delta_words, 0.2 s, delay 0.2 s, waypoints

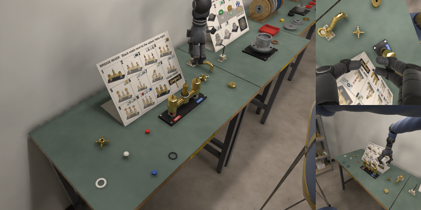R 171 665 1024, -3 100 -2, 16 -1 -99, 34, tips 0 -29 158, 15 27 160, -15 28 160. Camera 844, 0 69 73, 100 0 0

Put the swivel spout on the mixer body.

R right 32 down 28 away 92 tipaway 1 cw 29 tipleft 1 close 1t500501500i500500500m500500500
